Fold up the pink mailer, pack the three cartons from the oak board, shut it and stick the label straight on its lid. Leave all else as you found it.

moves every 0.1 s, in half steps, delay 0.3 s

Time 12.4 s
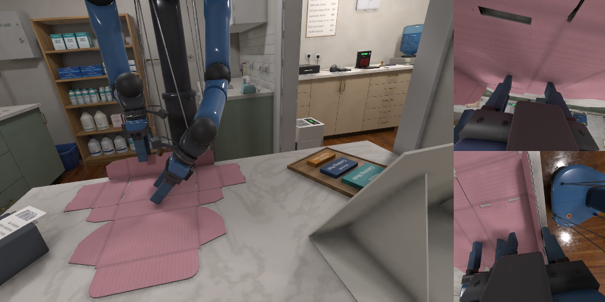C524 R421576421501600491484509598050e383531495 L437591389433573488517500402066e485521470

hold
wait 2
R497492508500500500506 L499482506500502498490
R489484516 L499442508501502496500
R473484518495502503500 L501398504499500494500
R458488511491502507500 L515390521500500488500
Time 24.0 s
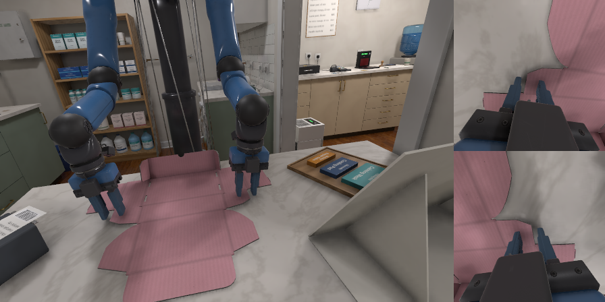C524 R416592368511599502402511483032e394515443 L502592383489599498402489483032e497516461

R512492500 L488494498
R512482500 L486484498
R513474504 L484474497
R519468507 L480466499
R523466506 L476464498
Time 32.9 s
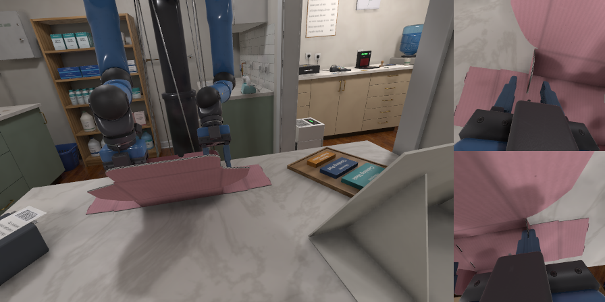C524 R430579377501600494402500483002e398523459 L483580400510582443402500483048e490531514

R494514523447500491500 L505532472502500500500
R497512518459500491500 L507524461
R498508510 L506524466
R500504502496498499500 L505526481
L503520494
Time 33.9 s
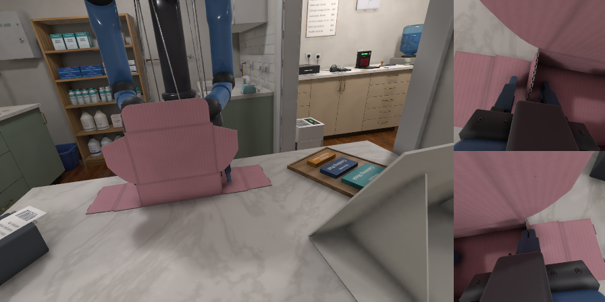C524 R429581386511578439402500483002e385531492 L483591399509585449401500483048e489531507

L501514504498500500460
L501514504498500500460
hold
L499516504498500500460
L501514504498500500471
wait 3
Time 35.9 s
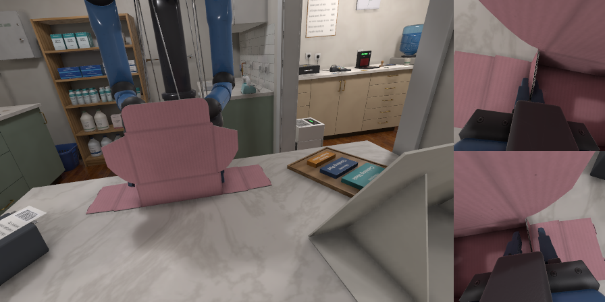C524 R429581386511579439402500483041e385531492 L483591399509585448402499483006e489531508

hold
R496486499502504498500
R486458502507514495500
R467450505514528490500
R444472509525548484500
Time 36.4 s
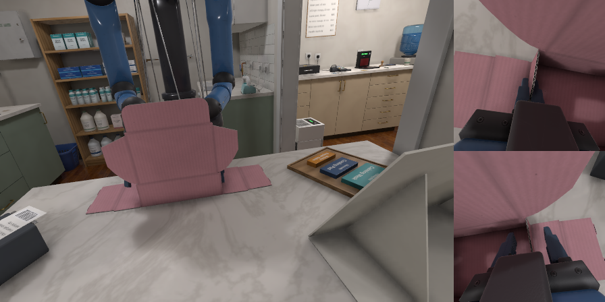C524 R429581386510579439401500483055e384531492 L483591399509585448402499483006e489531508

R429496514532562479500
R424506516534568477500
R424508516532568477500
R426508516532568477500
R428510518534566477500
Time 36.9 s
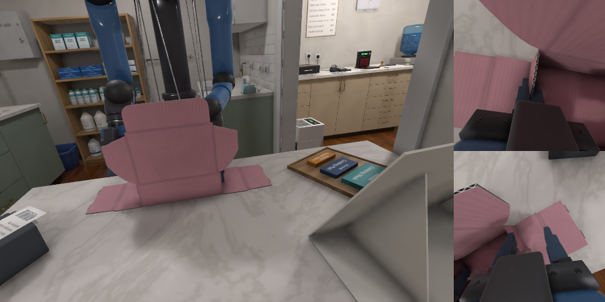C524 R413573389500590457406515532055e385531488 L483591399509585448401500483006e489531508

R430508519534566477500
R430508519534568477500
R431506515534566479500 L501514504497500504500
R441518514530558481500 L501514504497500506500
R458544509521542485500 L501514504497500506500
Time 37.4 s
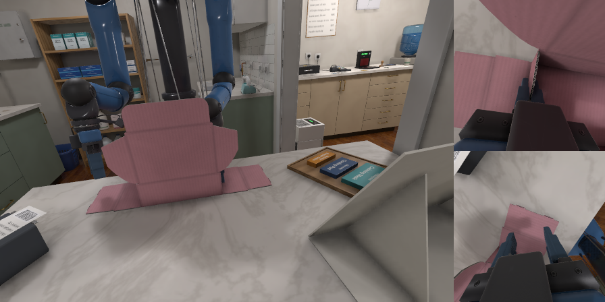C524 R392575394504599488450513586055e384530480 L483591399509585448401500483006e489531508

R477558504513524492500 L501514504497500506500
R493552503
R502542500
R502538498500500502500
R508530499
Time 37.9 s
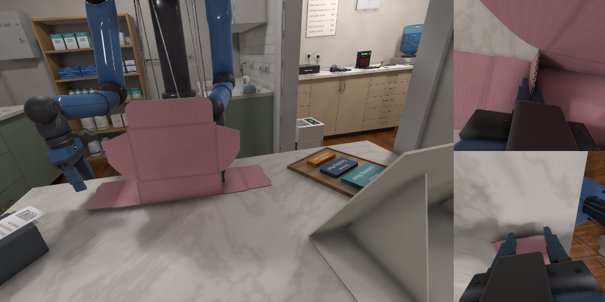C524 R382586397514599503483500598055e382529475 L483591399505585447402495483006e489531508

R522514502
R528498505
R522484504
R522476504500500500500
R526470504500500502500 L497516504498500500500
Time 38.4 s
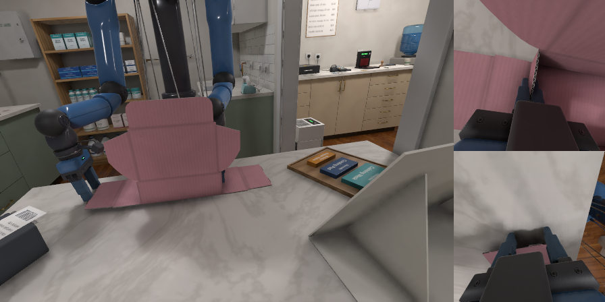C524 R386592397513599502483500599055e382529476 L483591399505585448402495483006e489531508

R530470505499498506500 L495516503498500500500
R532472505498498510500 L497516504500500502500
R536478504498498512500 L497516504500500500500
R537488506496500512500 L499516504500500498500
R540492505493490505500
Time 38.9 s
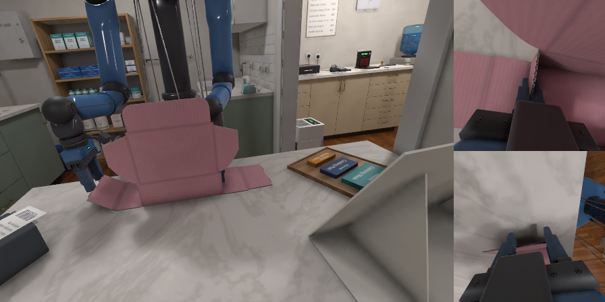C524 R390585398508600501483500599055e383530477 L484591399508585448402499483007e489531508

R544492501489470490500
R539488496485448479500
R528480491482430473500
R523478486479422468500
R523482482477420468500 L499516504500500498500
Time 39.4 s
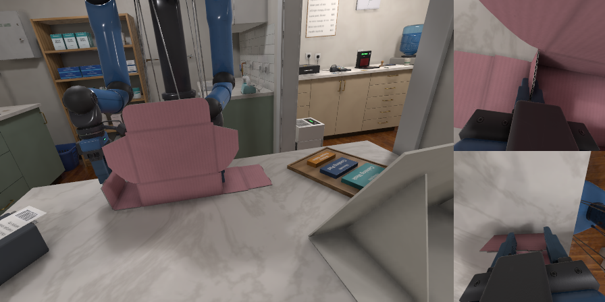C524 R400580399508600494468508595055e385530481 L484591399508585448402499483007e489531508

R528486478473420469500
R536490478466422472500
R540494476460424473500
R545496475456428472500
R552498478457436477500
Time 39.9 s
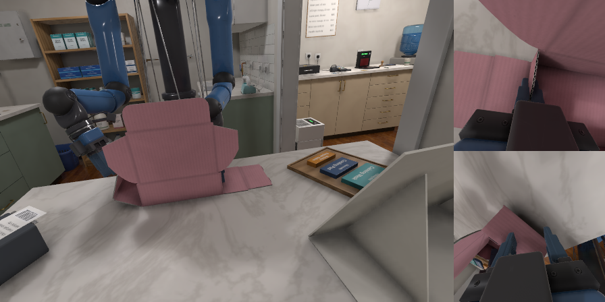C524 R409575394545588490419546536055e383530479 L483591399509585448401499483007e489531508

R563500484461448481500
R572506494466468496500
R570512504473494526500
R555520509475514551500
R529528509472524560500
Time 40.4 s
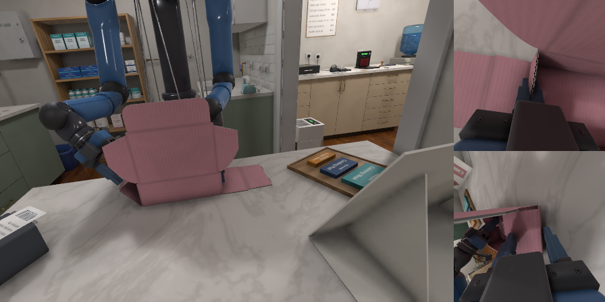C524 R422574390566575491426562475055e383529475 L483591399509585448402499483007e489531508

R503532505466528559500
R480534497458526548500
R471532491458520532500
R477522494475512516500
hold
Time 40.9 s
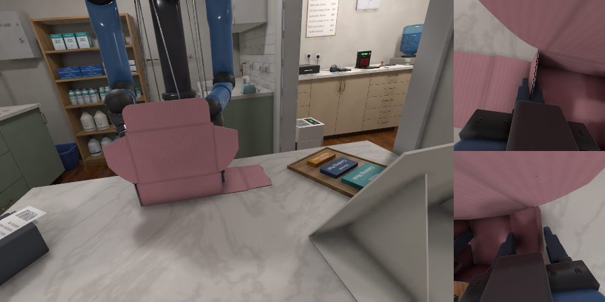C524 R431581392522589460404513477055e386531487 L483591399509585448402499483007e489531508

hold
hold
R496510497500500502460
R496520497500500502460
R498522498500500500460
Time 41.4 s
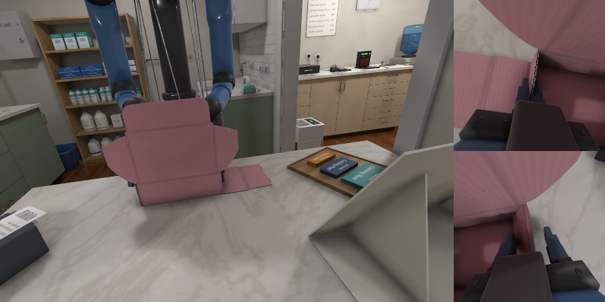C524 R428584391510583445402501483055e384531493 L483591399509585448402499483007e489531508

R498518498
R496512497502502502464
hold
hold
R498504498500500502500
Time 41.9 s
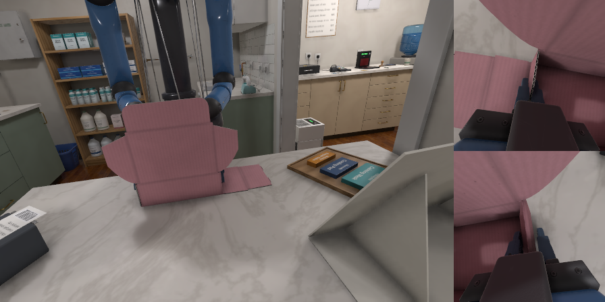C524 R429588391511583445402501482023e384531493 L483591399509585448402499483007e489531508

R498512498
R498522498
R498530498
R498540498
R498546498
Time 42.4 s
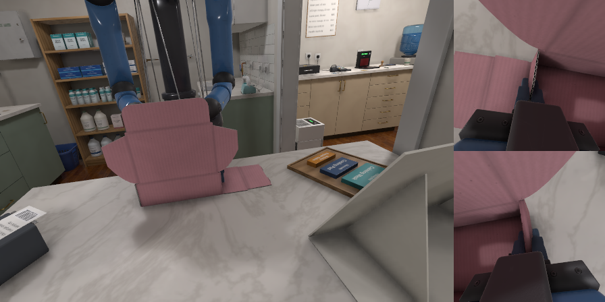C524 R428588391510582444401501483014e384531493 L483591399509585448402499483007e489531508

R498548500
hold
hold
R500544500
hold
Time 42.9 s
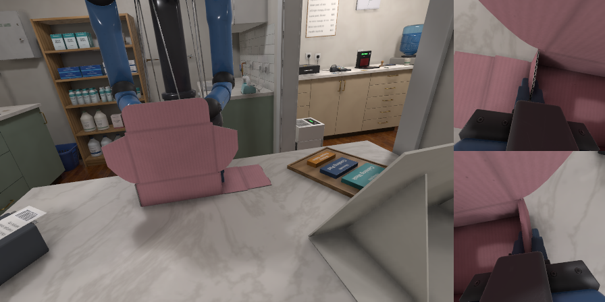C524 R428589391510582444401500483013e384531492 L483591399509585448402499483007e489531507

hold
hold
R500542498502498500510 L502514502500500498540
R500542498502498500505 L502514502500500498540
L502516502500500500540
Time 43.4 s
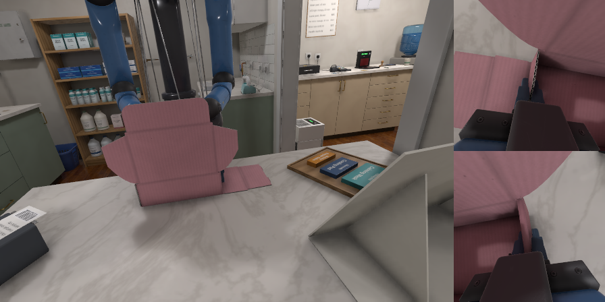C524 R428589391509582444401500483013e384531492 L483591399509585448402499483007e489531507

L502516500500500500540
L504516501500500498531
L508516501
hold
hold
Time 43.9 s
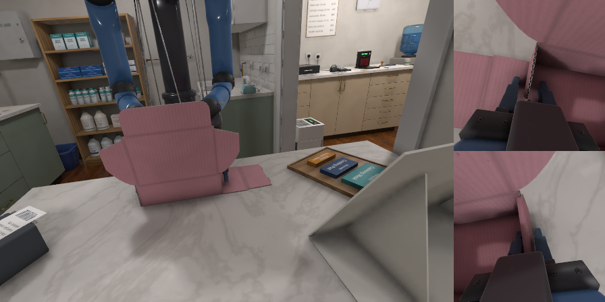C524 R428590391510584447402501483018e385531491 L482591399509585448402499483052e489531507

L506498501
L504466501
L509430497501494504500
L522412504507480509500
L540428513512462514500
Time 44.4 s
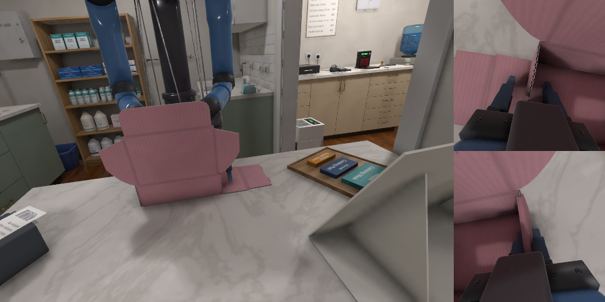C524 R428591392510585448402501482018e385531491 L483588400509585448402500482055e489531509

L557466522517446521500
L564496527520436528500
L566508527520432528500
R497528493 L564510527522432528500
R497522493 L562510529522434528500
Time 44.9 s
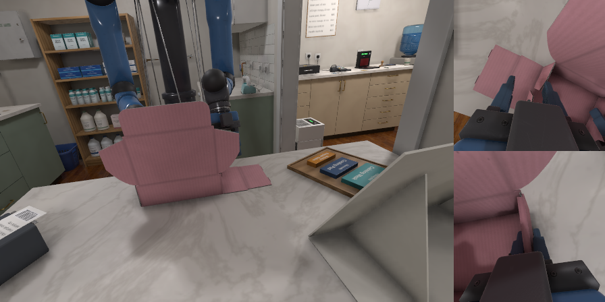C524 R428590392510585448402501482018e385531491 L493573405512591460413490451055e489531507

R497518493 L562510529520434528500
R497514493 L562510531520434528500
R499514494 L560510530522436526500
R499514494 L558510528522436526500
L549524522518444523500
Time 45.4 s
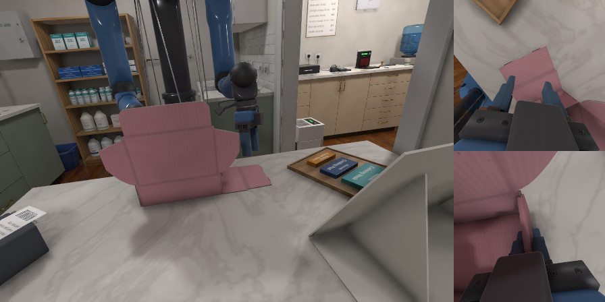C524 R428590391510585447402500482018e385531492 L511575414503599484465486407055e492531501

L534546516511462516500
R499516496 L519546507507480507500
L508524501504492503500
hold
hold
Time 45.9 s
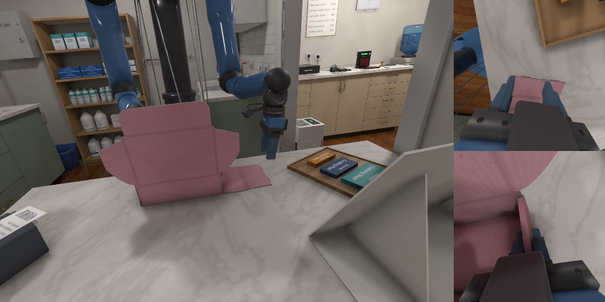C524 R428590391510584446402500482018e384531492 L524582422486599497515499401055e497529495

L498502498
hold
hold
L501504494
hold
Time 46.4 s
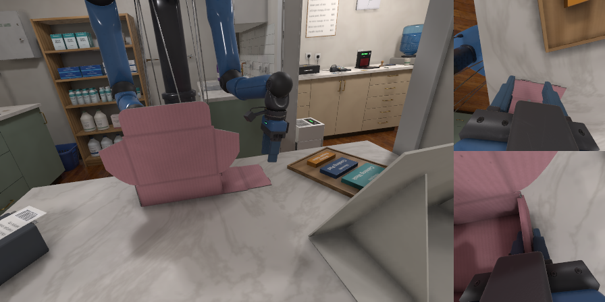C524 R428590391510584446402500482018e384531492 L524583422486599498517500401055e498529495

hold
hold
R499516496496502499482
hold
hold
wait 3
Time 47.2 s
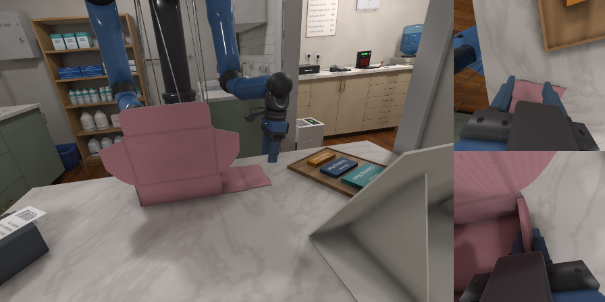C524 R428590391510584446402501482018e384531492 L524584421486599498517500401055e498529495

L499512496
R499516496497500495500 L499532496
R499516496497500491500 L499542496
R499516496497500491500 L498540498
L490528496
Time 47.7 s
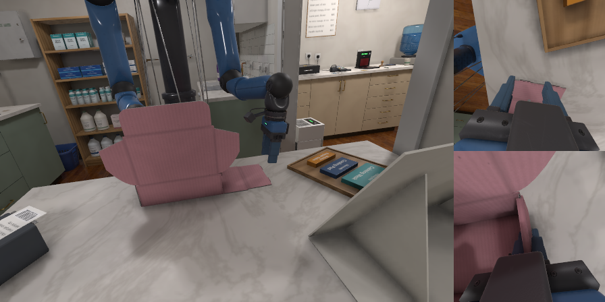C524 R428590391510584446401500483013e384531492 L524586421486599498517500401055e498529494

L477514494
R501516496496500497500 L473498491
L479484492
L477476494500500500500
R504516499496500497500 L473472493501500496500
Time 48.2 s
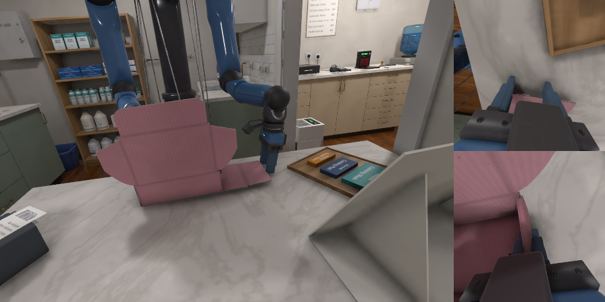C524 R428590391513584447402504483013e384531492 L521593421487599498517500401055e497529495

R504516499496500497500 L469470493501500492500
R504516499496500497500 L467472492502500490500
R504516499496500499500 L465482492500500490500
L463490492500500490500
R502516498496500499500 L461492489495512493500
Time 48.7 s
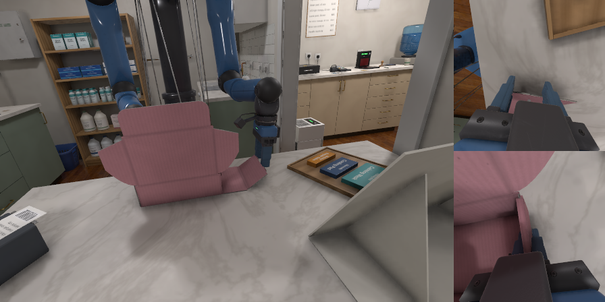C524 R428590391510584446401501483013e384531492 L517584420493600499517500402055e495530496

L460490485485532506500
L466486482477552516500
L481480481474568522500
L486480477470578521500
L485482471466580521500
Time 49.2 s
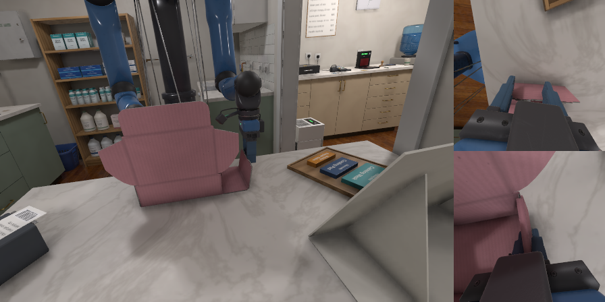C524 R428590391510584446401500483013e384531492 L507581418497600493506493400055e492530499

L479486468463580518500
L475492465459578515500
L469496464455574513500
L466498462450572510500
L458500462450564508500
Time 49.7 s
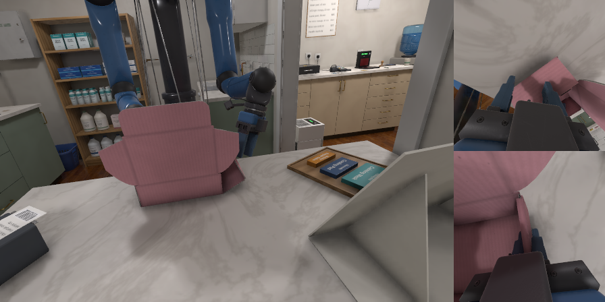C524 R428590391510584446402500482013e384531492 L501575410463590476439457433055e495530498

L445500464457550505500
L436506471469530489500
L433514479486504463500
L447522491493484442500
L474528500493474432500
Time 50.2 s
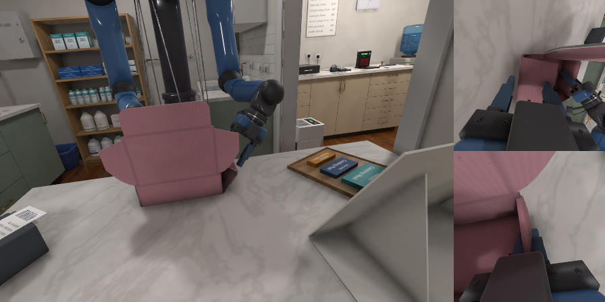C524 R428590391510584446402500482013e384531492 L490574402441574469423437496055e496529494

L498532502489472433500
L522534502477474443500
L531532499470482459500
L522520500481492479500
hold
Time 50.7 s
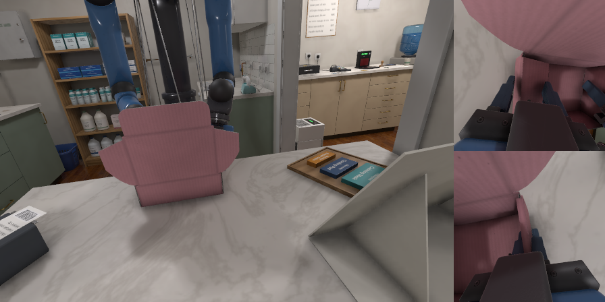C524 R428590391510584446402500482013e384531492 L479580400489590457402483490055e489531505

hold
R500516498496502499500 L505512497502498500460
L505520497502498500460
L504524499500500500460
L504522501
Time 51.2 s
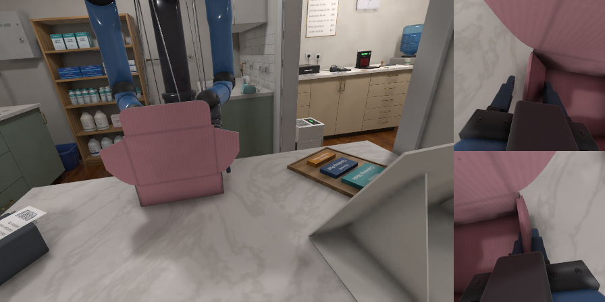C524 R428590391510584446402500482013e384531492 L482584400509583444401500484056e490531511

L506514501502498498464
L508508499
hold
L500506498
L500514498
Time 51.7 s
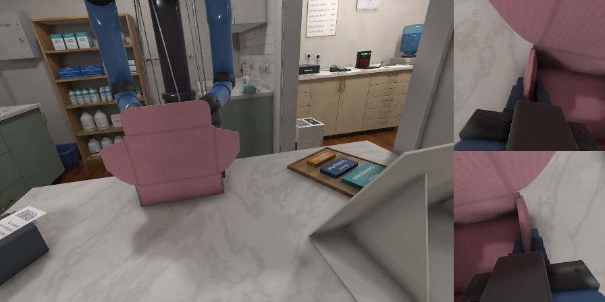C524 R428590391510584446402500482013e384531492 L483588400509582444401499483016e490531511

L500524498
L500532498
L500540498
L498546498
L498550500
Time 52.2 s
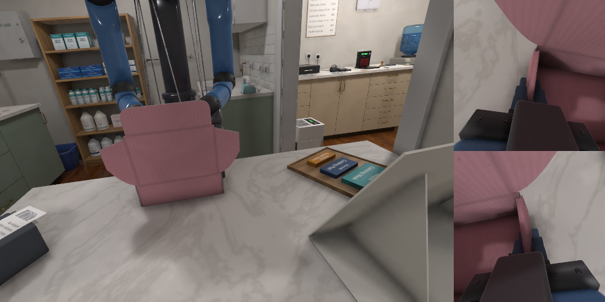C524 R428590391510584446402500482013e385531491 L483588400510582443402500483013e490531511

L498550500
L498548500504502501500
hold
hold
L498544498
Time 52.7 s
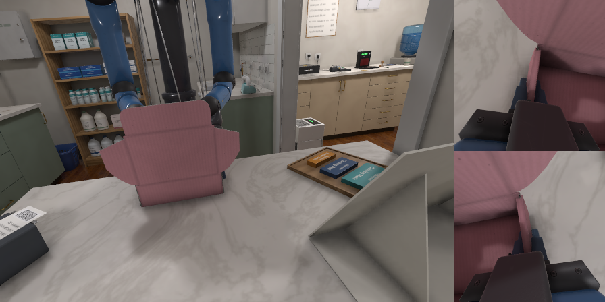C524 R428590391510584446402500482013e385531491 L483589400510582444402500482013e490531510

L498544498502502500510
L498542498502502500505
hold
hold
hold
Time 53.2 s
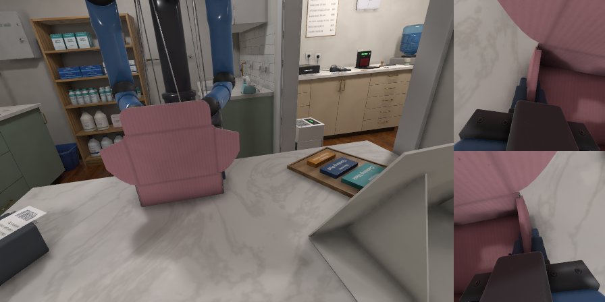C524 R428590391510584446402500482013e385531491 L483590400511583445402501482013e490531510

hold
hold
hold
hold
hold
hold
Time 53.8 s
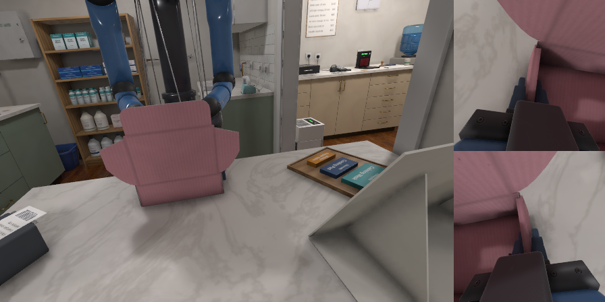C524 R428590391510584446402500482013e385531491 L483590401508584447401500484018e489531509

hold
hold
hold
hold
R500516498496502499522 L503534494492496497517
